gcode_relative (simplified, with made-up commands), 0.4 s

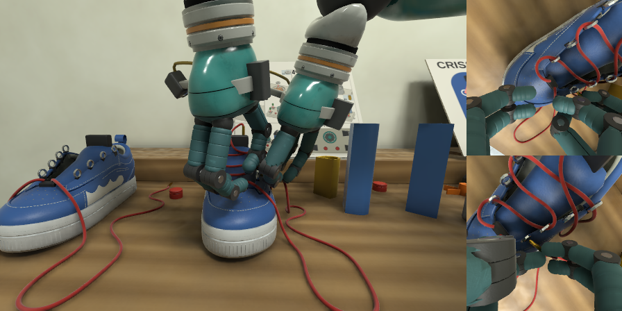R 475 -63 67, 30 23 -93, 81 -58 12, 0, tips 0 -7 129, 12 5 130, -12 11 129. L 430 -11 83, 32 -14 -94, 74 -58 34, 18, tips 0 18 130, 12 -17 131, -12 -17 131. Base. Head 0 10. Camera 187 0 156, 98 0 -17, 0 -100 0

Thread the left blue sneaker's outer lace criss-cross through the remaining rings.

T1 G91 G1 X-1.7 Y7.7 Z1.0 A0.0 B0.0 C0.0 S0.2
T2 G91 G1 X19.1 Y6.5 Z7.8 A2.2 B-4.9 C0.9 S7.1
T2 M100 (thumb) 0.0 -5.9 0.0
T2 M100 (index) 0.0 5.1 0.1
T2 M100 (middle) 0.0 5.1 0.1
